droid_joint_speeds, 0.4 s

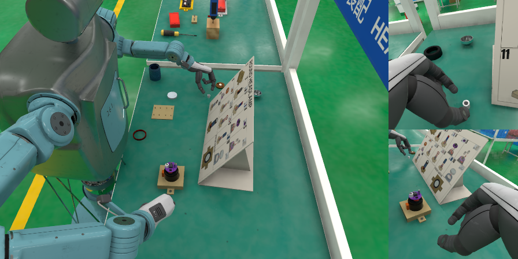R joints 36 110 -53 129 143 -36 -37, 301 -308 183, -27 40 -88, 83 56 0, 12, tips 16 28 124, 15 66 125, 6 43 74. L joints -11 42 7 120 31 -54 58, 441 352 35, 24 -42 -88, -86 -50 0, 17, tips 16 -25 124, 15 -70 125, 6 -43 74. Torso joints 303. Base. Camera 414 -670 904, -2 67 -75, 100 4 1

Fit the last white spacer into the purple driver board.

[0.00, 0.00, 0.00, 0.00, 0.00, 0.00, 0.00, 0.88, 0.000, 0.000, 0.000, 0.000, 0.000, 0.000, 0.000, 0.000, 0.000, 0.07, -0.10, -0.12, -0.10, -0.12, 0.06, -0.02, 0.89, 0.001, -0.010, 0.000, 0.001, 0.013, 0.000, 0.000, 0.000, 0.000, 0.000, 0.000, 0.000, 0.000]
